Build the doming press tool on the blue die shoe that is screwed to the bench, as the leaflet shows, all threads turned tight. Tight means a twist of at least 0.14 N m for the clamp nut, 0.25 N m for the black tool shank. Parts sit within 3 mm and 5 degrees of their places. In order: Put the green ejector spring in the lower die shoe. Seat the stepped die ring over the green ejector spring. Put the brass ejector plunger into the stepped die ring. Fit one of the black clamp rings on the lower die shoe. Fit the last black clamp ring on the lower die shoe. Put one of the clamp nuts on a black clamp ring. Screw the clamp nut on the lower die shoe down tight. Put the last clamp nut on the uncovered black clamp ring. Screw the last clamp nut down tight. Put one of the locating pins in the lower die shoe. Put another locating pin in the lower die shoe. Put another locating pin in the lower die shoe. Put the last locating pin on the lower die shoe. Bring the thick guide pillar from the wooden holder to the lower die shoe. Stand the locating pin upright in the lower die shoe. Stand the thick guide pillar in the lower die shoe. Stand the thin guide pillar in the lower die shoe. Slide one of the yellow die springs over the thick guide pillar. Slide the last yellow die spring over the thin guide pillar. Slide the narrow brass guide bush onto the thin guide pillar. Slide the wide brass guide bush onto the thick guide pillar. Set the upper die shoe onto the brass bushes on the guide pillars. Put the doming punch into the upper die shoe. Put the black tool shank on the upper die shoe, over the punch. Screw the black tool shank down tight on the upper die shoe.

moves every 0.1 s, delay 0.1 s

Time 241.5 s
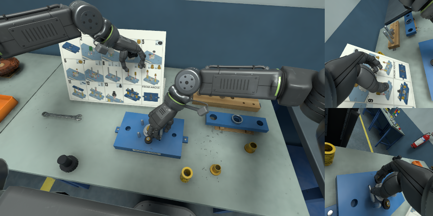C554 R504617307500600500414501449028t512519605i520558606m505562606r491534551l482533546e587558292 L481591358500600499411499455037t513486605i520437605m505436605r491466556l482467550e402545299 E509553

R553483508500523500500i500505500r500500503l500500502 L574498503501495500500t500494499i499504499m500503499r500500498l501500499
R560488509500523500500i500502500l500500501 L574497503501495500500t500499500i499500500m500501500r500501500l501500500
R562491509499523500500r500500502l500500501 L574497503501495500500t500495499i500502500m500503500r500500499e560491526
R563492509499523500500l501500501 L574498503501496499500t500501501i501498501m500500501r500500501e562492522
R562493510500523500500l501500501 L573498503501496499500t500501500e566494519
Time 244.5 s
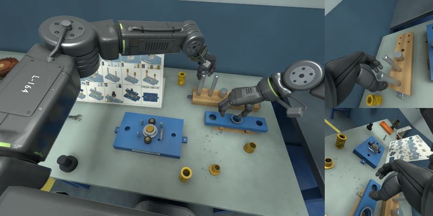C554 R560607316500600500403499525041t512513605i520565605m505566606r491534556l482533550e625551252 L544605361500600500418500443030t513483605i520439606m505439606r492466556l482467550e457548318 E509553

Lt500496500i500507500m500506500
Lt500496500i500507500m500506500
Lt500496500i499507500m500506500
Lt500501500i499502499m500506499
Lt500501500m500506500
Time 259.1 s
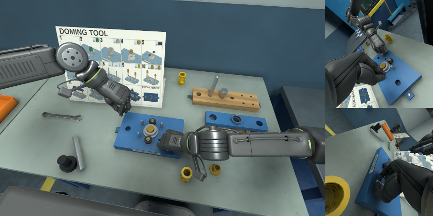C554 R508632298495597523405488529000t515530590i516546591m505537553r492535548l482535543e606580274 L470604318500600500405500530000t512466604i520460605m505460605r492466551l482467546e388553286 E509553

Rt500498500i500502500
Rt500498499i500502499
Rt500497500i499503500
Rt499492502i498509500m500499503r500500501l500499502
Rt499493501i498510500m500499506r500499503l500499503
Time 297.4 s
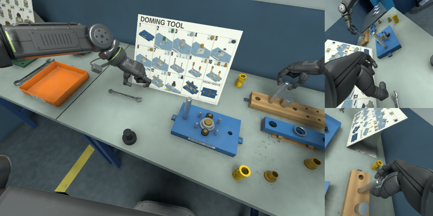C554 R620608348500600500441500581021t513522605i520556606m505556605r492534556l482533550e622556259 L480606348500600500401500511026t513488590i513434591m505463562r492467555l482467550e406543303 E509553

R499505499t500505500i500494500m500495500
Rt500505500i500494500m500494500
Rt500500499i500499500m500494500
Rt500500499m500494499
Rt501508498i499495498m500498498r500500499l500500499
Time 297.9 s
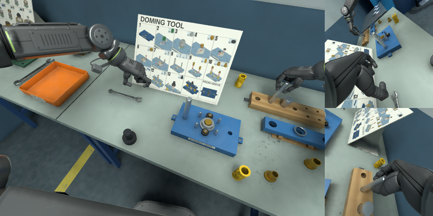C554 R620612348500600500441500581011t513526605i520550606m505549606r492534556l482533550e622558259 L480606348500600500401500511026t513488590i513434591m505463562r492467555l482467550e406543303 E509553

Rt501515497i499493498m500498498r500500498l500500498
Rt501513497r500500497l501500498
Rt501512496i499492497m500496498l501500498
R499496498r500500498l501500498
R500493499r500500498l500500498e499494503
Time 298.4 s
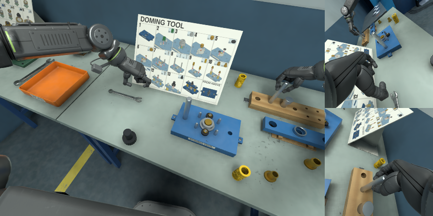C554 R620612348500600500441500581009t513528605i520550606m505549605r492534553l482533548e622558259 L480606348500600500401500511026t513488590i513434591m505463562r492467555l482467550e406543303 E509553

R500488499i498492498r500500498l500500498
R499483499t502513496r500500498l500500498
R499479498t502514496i498491497m499494498r500500498
R497476498t502516495i498490496m499494497r500500498l500501498
R491476493500496500500
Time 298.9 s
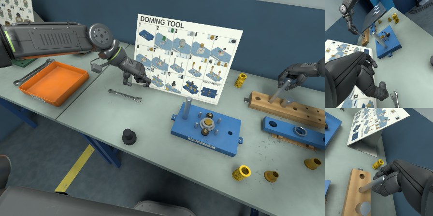C554 R620607348500600500441500581008t512528604i520550606m505548605r492534550l482533545e622555258 L480606348500600500401500511026t513488590i513434591m505463562r492467555l482467550e406543303 E509553

R482478487500492500500r499501499
R467485476499487500500t503516495l500501499
R454490467500484500500
R445495460500482500500t503515495i497489496r500501499
R441497457500481500500e509498478
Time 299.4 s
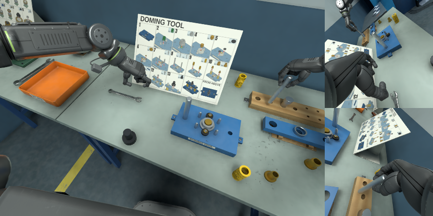C554 R612600343500600500432500574007t512529605i521550606m505547605r491534548l482535543e624552253 L480606348500600500401500511026t513488590i513434591m505463562r492467555l482467550e406543303 E509553

R440498457499480500500e507498481
R439498457499480501500e505497485
R439498457499479501500
R439498456499480501500
R440499457499480501500
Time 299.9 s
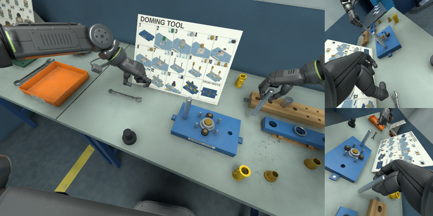C554 R588600327501600500415500553007t512529605i520550606m504547605r492535547l482535543e628552245 L480606348500600500401500511026t513488590i513434591m505463562r492467555l482467550e406543303 E509553

R444501459499481501500
R456507468500484501500
R470513478500488501500t503515495i498488496m500496499r500501499
R483513488500492501500
hold
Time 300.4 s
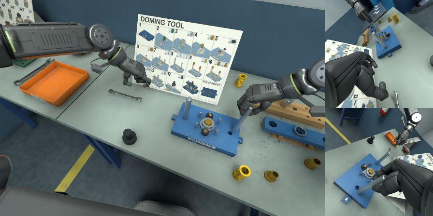C554 R568602313501600500405500532007t512529605i521550606m504547605r492535547l482535543e628553244 L481606348500600500401500511026t513488590i513434591m505463562r492467555l482467550e406543303 E509553

hold
Rt504515495i496487495
hold
hold
R498500500
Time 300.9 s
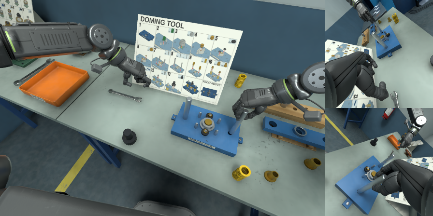C554 R566604312500600500404500528007t512529605i520550606m504547605r492536547l482535543e628553245 L480606348500600500401500511026t513488590i513434591m505463562r492467555l482467550e406543303 E509553

R497501500
R497502500
R499503499
R500503499
R501504499
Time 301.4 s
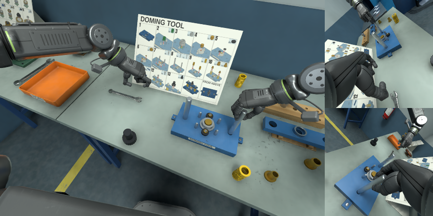C554 R566605312500600500404500528007t513529605i520550606m504547605r492536547l482535543e627554246 L480606348500600500401500511026t513488590i513434591m505463562r492467555l482467550e406543303 E509553

R502506499
R503509498
R503511498
R502511498e499500503
R501508499
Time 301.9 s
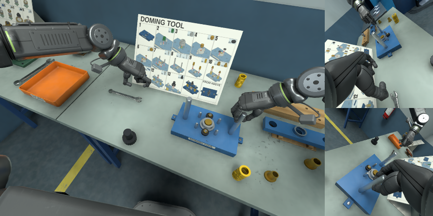C554 R567608312500600500404500528007t513529605i520550606m504547605r492536547l482535543e628555245 L480606348500600500401500511026t513488590i513434591m505463562r492467555l482467550e406543303 E509553

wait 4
Rt501508498i499493498m500499500
Rt500501500i500499500m500499500
Rt500499500i500501500m500501500
Rt500499500i499502500m500502500
Rt500498500i499502500m500503500
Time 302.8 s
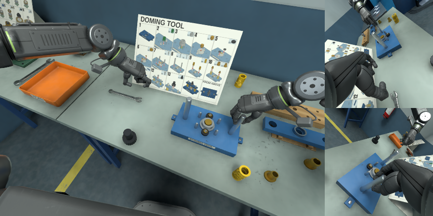C554 R567611312500600500404500528010t513527605i521552607m504547605r492536547l482535543e628555245 L481606348500600500401500511026t513488590i513434591m505463562r492467555l482467550e406543303 E509553

Rt500498500i500502500m500503500
Rt500493499i500507499m500509500r500500502l500499502
R499500499t500488499i500511499m500514500r500499503l501498503
Rt500485500i500514499m501516500r500498506l500499504
Rt500490500m501511500r500499503
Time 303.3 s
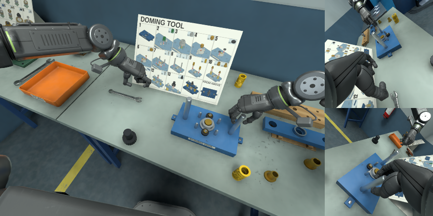C554 R567611312500600500404500528026t513520604i520559606m504557605r492535549l482534545e628555246 L481606348500600500401500511026t513488590i513434591m505463562r492467555l482467550e406543303 E509553

Rl500500501
Ri500501500m500502500r500500502l500500501
Rl500500501
hold
R500499499r500500502l500500501
R500498499l500500501
R500492499
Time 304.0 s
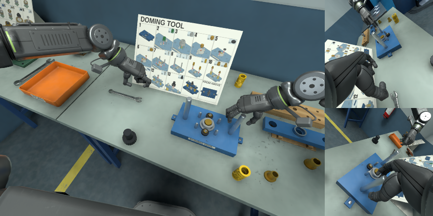C554 R567611312500600500404500528046t512510604i520569605m505568605r492534554l481534548e627555246 L481606348500600500401500511026t513488590i513434591m505463562r492467555l482467550e406543303 E509553

R500483499l501499502
R500471499500501500500
R500461499
R501458502500506500500
R503462508500513500500
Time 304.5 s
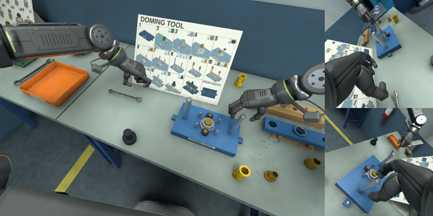C554 R567603312500600500404500529046t512510604i520569605m505568605r492534555l482533550e628553245 L480606348500600500401500511026t513488590i513434591m505463562r492467555l482467550e406543303 E509553

R507473518500519500500
R512488530500523500500
R517501540500524500500e495495514
R520510546500524500500
R521515548500524500500
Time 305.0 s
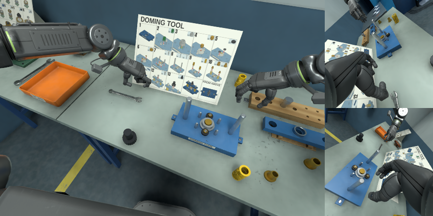C554 R570594321500600500414500551046t513510604i520569605m505568605r492534555l482533550e627550246 L481606348500600500401500511026t513488590i513434591m505463562r492467555l482467550e406543303 E509553

R521517549500525499500
R521518549501525499500
R522518550501525499500
R522518550501525499500
R522518550501525499500e483501529
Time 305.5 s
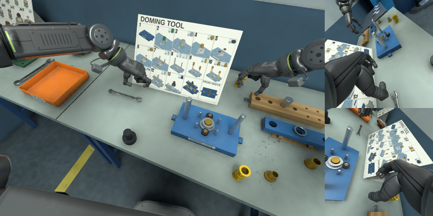C554 R579600340499600499435501576046t513510604i520569605m505568605r492534555l482533550e624550255 L481606348500600500401500511026t513488590i513434591m505463562r492467555l482467550e406543303 E509553

R522518550502525499500
R522518549502525499500
R522518549501525499500
R522518549501525499500
R521519550501524499500
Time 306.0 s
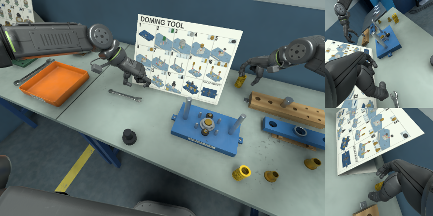C554 R589607360499600499465501594046t513510604i520569605m505568605r492534555l482533550e616552268 L480606348500600500401500511026t513488590i513434591m505463562r492467555l482467550e406543303 E509553

R521519550501524499500
R518521543501522499500
R514523531501519499500
R508521518502514498500e474511520
hold
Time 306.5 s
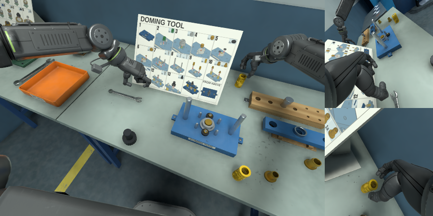C554 R597615378499600499496501600046t513510604i520569605m505568605r492534555l482533550e602557282 L481606348500600500401500511026t513488590i513434591m505463562r492467555l482467550e406543303 E509553

hold
R501502499
hold
R500500499500500500500
hold
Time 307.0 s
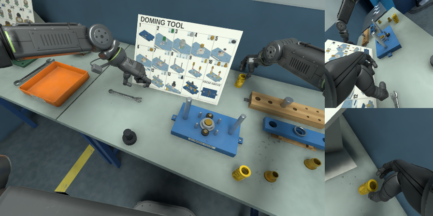C554 R598619381500600500503500600046t513510604i520569605m505568605r492534555l482533550e599559284 L480606348500600500401500511026t513488590i513434591m505463562r492467555l482467550e406543303 E509553

hold
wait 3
R499499498
R499499497
hold
hold
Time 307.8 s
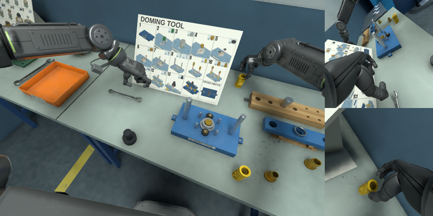C554 R598619381500600500503500600046t513510604i520569605m505568605r492534555l482533550e599559284 L480606348500600500401500511026t513488590i513434591m505463562r492467555l482467550e406543303 E509553

hold
hold
R501510499t500505500i500495500m500495500
R501520499
R501521499t500505500i500495500m500495500
Rt500504500i500495500m500495500
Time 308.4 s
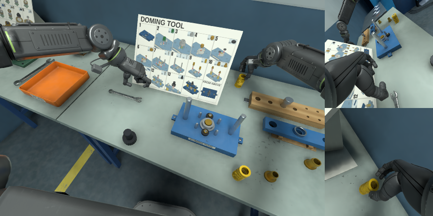C554 R598622381500600500503500600039t513513605i520565605m505565605r492534555l482533550e598560285 L481606348500600500401500511026t513488590i513434591m505463562r492467555l482467550e406543303 E509553

Rt500504500i500494500m500495500
Rt500504500i500494500m500495500
Rt500504500i500494500m500495500
Rt500501500i500499500m500499500
Rt500505499i499497499m500498499l500500499
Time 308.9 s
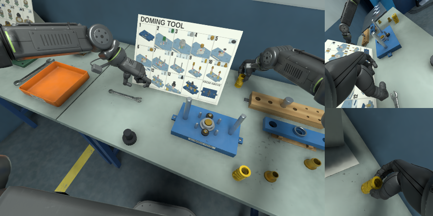C554 R599625381500600500503500600028t513517605i520558606m505558606r492534555l482533550e597562285 L481606348500600500401500511026t513488590i513434591m505463562r492467555l482467550e406543303 E509553

Rt501510498i499495498m500496498r500500498l500500498
Rt501513497i499494498m500495498l501500498
R500498498r500500498l501500498
R500493498t501513497i499493498m500494498r500500498l501500498
R500486499r500500498l500500498
R500478499r500500498l500500498
R499473498
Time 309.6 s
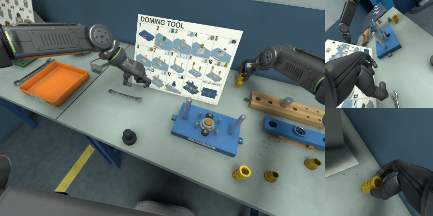C554 R599624381500600500503500600027t513518604i520558605m505558605r492534552l483533547e598562285 L480606348500600500401500511026t513488590i513434591m505463562r492467555l482467550e406543303 E509553

R499478498i499493499r500500498l500500498
R499486498
Rr500500498l500501498
hold
hold
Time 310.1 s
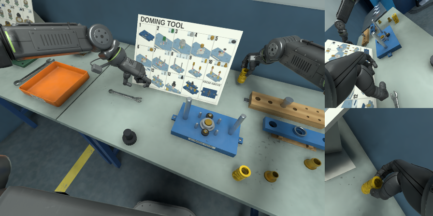C554 R599617381500600500503500600027t513518604i520558606m505558605r492534549l482533544e599558284 L480606348500600500401500511026t513488590i513434591m505463562r492467555l482467550e406543303 E509553

R499493498r500501499l500501499
R499488498
R499482498
R500480498
R500484498r499501499l500501500
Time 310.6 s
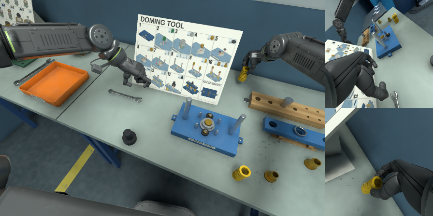C554 R598614381500600500503500600027t513518604i520558606m505558605r492535548l482534543e600557284 L480606348500600500401500511026t513488590i513434591m505463562r492467555l482467550e406543303 E509553

hold
hold
hold
hold
B499502495
B495508482
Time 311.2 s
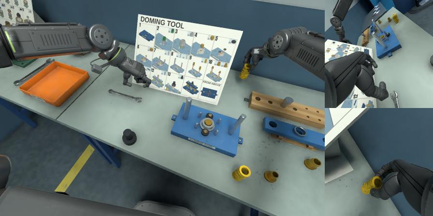C554 R599611381500600500503500600027t513518604i520558606m505558605r491536547l482535543e600555284 L480606348500600500401500511026t513488590i513434591m505463562r492467555l482467550e406543303 E509553

B490516463
B486522448
B485525441
R498497497 B485525442
B487521451
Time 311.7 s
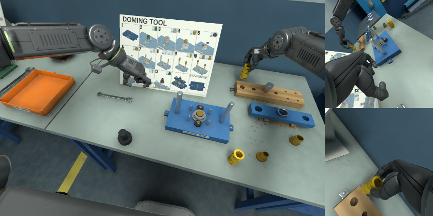C554 R599610381500600500503500600027t513518604i520558606m505558605r491536547l482535543e601555287 L480606348500600501401500511026t513488590i513434591m505463562r492467555l482467550e406543302 E509553

B491514468
B497506487
hold
hold
hold
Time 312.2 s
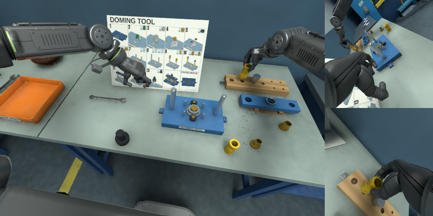C554 R599611381500600500503500600027t513518604i520558606m505558605r491536547l482535543e600555284 L481607348500600500401500511026t513488590i513434591m505463562r492467555l482467550e407543303 E509553

hold
hold
hold
hold
hold
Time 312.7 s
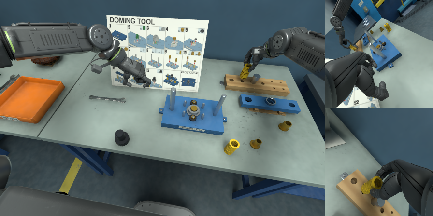C554 R599610381500600500503500600027t513518604i520558606m505558605r491536547l482535543e601555284 L480606348500600500401500511026t513488590i513434591m505463562r492467555l482467550e406543303 E509553

hold
hold
R489495492500499500500
R477491487500497500500
R461486479500495500500
R451481474500494500500
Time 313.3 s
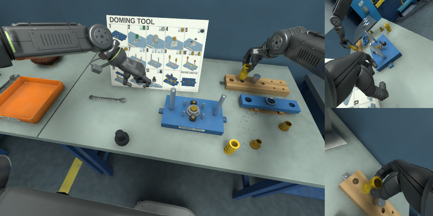C554 R596610380500600500502500600027t513518604i520558606m505558605r491536547l482535543e602554282 L480606348500600500401500511026t513488590i513434591m505463562r492467555l482467550e406543303 E509553

R443479470500493500500
R440478468500493500500e506478493
R439478468500492501500
R439478468499492501500
R439478468499492501500
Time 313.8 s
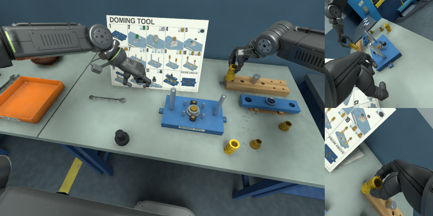C554 R575603370501600501493499600027t513518604i520558606m505558605r491536547l482535543e607546278 L480606348500600500401500511026t513488590i513434591m505463562r492467555l482467550e406543303 E509553

R439479468499492500500
R439479468500493500500e489483506
R439478468500493500500e486483508
R439478468499493501500e483481509
R439478468499492500500
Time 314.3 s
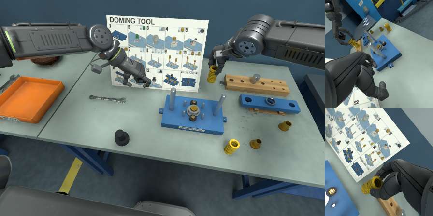C554 R550595358501600501483499599027t513518604i520558606m505558605r491536547l482535543e604539279 L481607348500600500401500511026t513488590i513434591m505463562r492467555l482467550e406543303 E509553

R439478468499492500500
R440479469500492500500
R441479469500493500500
R445482471500493501500t500512497r500501500
R457493476500494501500e477492511
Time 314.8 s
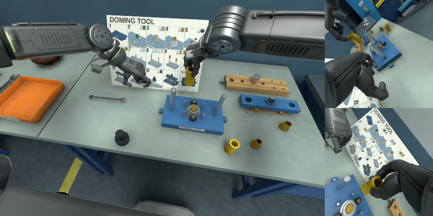C554 R526586347501600500473500596027t513518604i520558606m505558605r491536547l482535543e596532283 L481606348500600500401500511026t513488590i513434591m505463562r492467555l482467550e406543303 E509553

R471504484500495501500
R485508491
hold
hold
hold
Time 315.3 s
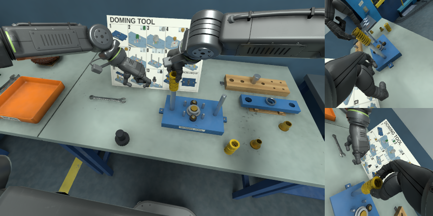C554 R513586341500600500467500594027t512518604i520557606m505558605r491536547l482535543e590531287 L481607348500600500401500511026t513488590i513434591m505463562r492467555l482467550e407543303 E509553

hold
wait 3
R502499499
hold
hold
hold
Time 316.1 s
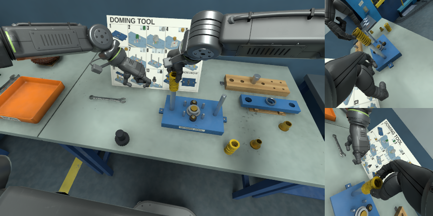C554 R514586341500600500467500594027t512518604i520557606m505558605r491536547l482535543e590531287 L481607348500600500401500511026t513488590i513434591m505463562r492467555l482467550e407543303 E509553

hold
R500500499
R500501500
R500502500
R500503499
R501505499
R501508498t502512498i500493498
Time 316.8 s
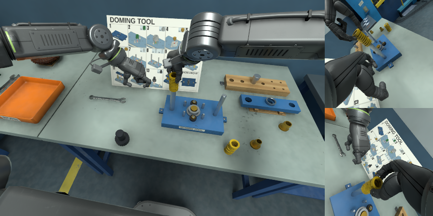C554 R513587341500600500467500594027t512518604i520557606m505558605r491536547l482535543e590532287 L481607348500600500401500511026t513488590i513434591m505463562r492467555l482467550e407543303 E509553

R501513499
R501518499
R501526499
R501534498
R501539498e497520506
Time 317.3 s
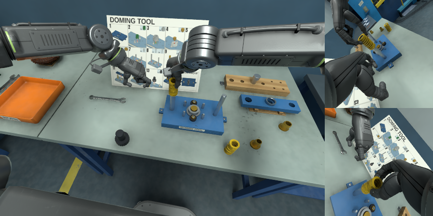C554 R514594341500600500467500594027t513518604i521557605m505557605r491536547l482535543e590535288 L481607348500600500401500511026t513488590i513434591m505463562r492467555l482467550e407543303 E509553

R501541498e497522506
R501541499e496522506
R501541498500500500500e495523506
R501536498e496523505
R501530498e496520504
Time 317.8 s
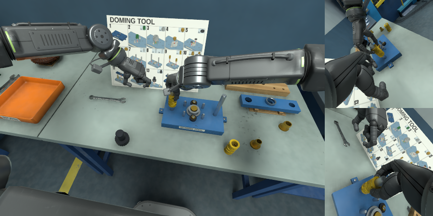C554 R514611341500600500467500594027t513518605i521557605m505557605r491536547l482535543e589543290 L481606348500600500401500511026t513488590i513434591m505463562r492467555l482467550e407543303 E509553

R501519498
hold
hold
hold
hold
Lt501500501i500499502m500500501
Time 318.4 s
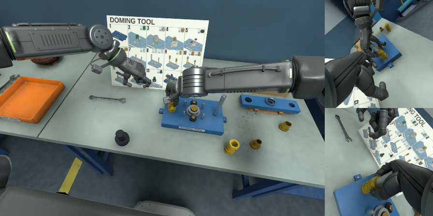C554 R514618341500600500467500594027t513518604i521557605m505557605r491536547l482535543e588549291 L481607348500600500401500511026t513488590i513434591m505463562r492467555l482467550e407543303 E509553

Lt502503506i500494508m499499510
Lt503510512i502486513m498489528
Rt502513497m499495499 Lt501518512i504482510m499463539
Lt499519506i506486504m501452530
Lt498512501m502466513
Lt498505499i503497500m501479501
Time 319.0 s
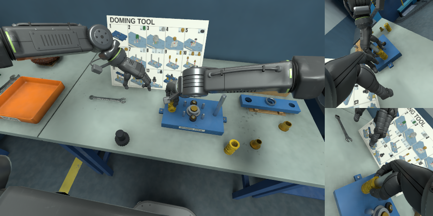C554 R514618341500600500467500594026t513518604i521557605m505558605r491536547l482535543e588549291 L481607348500600500401500511070t515505604i517414605m504431604r492467555l482467550e407543303 E509553

hold
Lt499501500
hold
hold
hold
Rt501506499i499496499m500497499 Lt500490501i500506501m500506500
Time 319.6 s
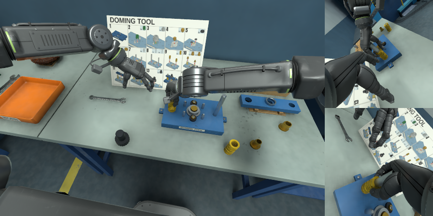C554 R514618341500600500467500594026t513518604i521557605m504558605r491536547l482535543e588549291 L481607348500600500401500511080t512511603i520412605m505410605r492467555l482467550e407543303 E509553

Rt499500500i500499500m500499500 Lt500484501i500511501m500511500
Rt500499500i500501500m500501500 Lt500485501i500510500m500512500
Rt500499500i500502500m500502500 Lt500489500i500506499m500512500
Rt500498500i500502500m500503500 Li500507499m500511500
Rt500497500i500503500m500503500 Lt500494500i500499500m500501500
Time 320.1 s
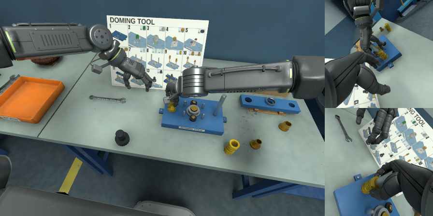C554 R514618341500600500467500594030t513516605i521559606m504560606r491536547l482535543e588549291 L481607348500600500401500511054t513493605i520425606m505426605r492467555l482467550e407543303 E509553

Rt500495500i500507500m500507500r500498502l500498502 Lt501486499i500504500m500504500r500499498l500500499
Rt500497500i499506500r500499502l500499502 Lt500499500i500504500r500499500l500500501
Rm501504500r500499505l500498505 Lt500504500i500503500r500500501
Rr500499504l500500503 Lt500504500l501500501
Lt500503500i500502500
